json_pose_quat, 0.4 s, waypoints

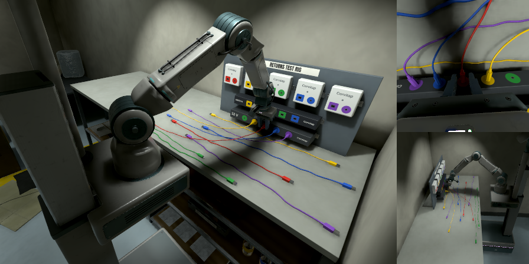R 710 -80 62, 35 1 -94, -5 100 0, 28. Base. Camera -162 -503 551, 60 62 -51, 72 -69 2
{"arm": {"position": [0.710, -0.080, 0.062], "rotation": [0.179, -0.023, 0.984, 0.002], "gripper": 0.028}, "base": [0.000, 0.000, 0.000]}

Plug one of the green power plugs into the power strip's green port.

{"arm": {"position": [0.651, -0.068, 0.105], "rotation": [0.179, 0.095, 0.979, -0.019]}, "base": [0.000, 0.000, -0.001]}
